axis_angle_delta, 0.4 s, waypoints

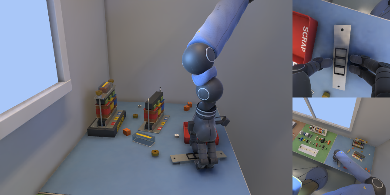R 538 -385 858, 6 -17 -98, -34 92 -18, 42, tips 0 -33 158, 15 31 160, -15 31 160. Base. Camera 562 317 1322, 20 -92 -34, -98 -21 -1

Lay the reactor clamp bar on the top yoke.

position: 0.0 0.0 0.0; gripper: 3.2; thumb: 0.0 0.2 0.0; index: 0.0 -0.7 0.0; middle: 0.0 -0.7 0.0
base: 0.0 0.0 0.0
